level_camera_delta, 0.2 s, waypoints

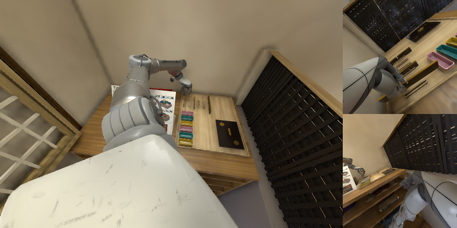R 151 637 -192, -37 52 77, 85 -14 50, 104, tips 9 -10 133, 25 112 135, 6 113 135, -11 113 131. L 118 602 756, 0 100 0, -98 0 19, 0, tips 17 -42 134, 25 -57 136, 6 -57 135, -11 -47 60. Base. Head 64 48. Camera 693, 0 75 66, 100 0 0

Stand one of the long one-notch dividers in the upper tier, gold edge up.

R500500500500500500500t500500500i500500500m500500500r500500500 L492475498500516500500t502479491i497512495m500509496r500500500 B500500500
